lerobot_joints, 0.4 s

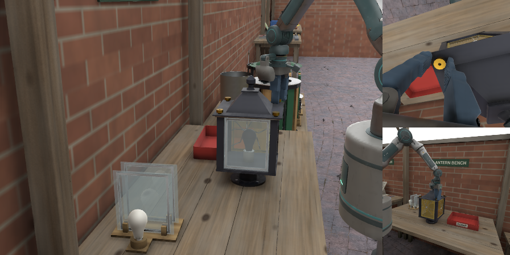R joints 40 33 105 0 41 -17, 441 -347 305, 1 0 -100, 39 92 0, 32. Torso joints 301. Base. Camera 166 1273 684, 35 -89 -29, -93 -36 -1
{"j1.pos": 40.3, "j2.pos": 32.7, "j3.pos": 105.3, "j4.pos": 0.2, "j5.pos": 41.4, "j6.pos": -17.2, "grip.pos": 36, "t1.pos": 301.5, "forward.pos": 0.0, "left.pos": 0.0, "turn_left.pos": 0.0}

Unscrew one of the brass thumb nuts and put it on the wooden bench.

{"j1.pos": 40.4, "j2.pos": 34.2, "j3.pos": 102.4, "j4.pos": 0.0, "j5.pos": 43.2, "j6.pos": 39.1, "grip.pos": 36, "t1.pos": 301.5, "forward.pos": 0.1, "left.pos": 0.0, "turn_left.pos": 0.0}
